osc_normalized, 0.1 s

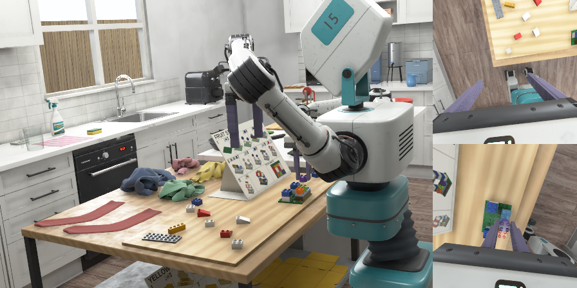R 402 -378 98, 0 0 -100, -99 -12 0, 30. L 326 180 371, 0 0 -100, 0 -100 0, 128. Base. Camera -375 1425 657, 53 -82 -20, -85 -53 -8

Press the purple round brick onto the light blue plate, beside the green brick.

[-0.002, -0.037, -0.041, -0.001, -0.004, -0.018, 0.70, 0.000, 0.000, 0.000, 0.000, 0.000, 0.000, -1.00, 0.000, 0.000, 0.000]
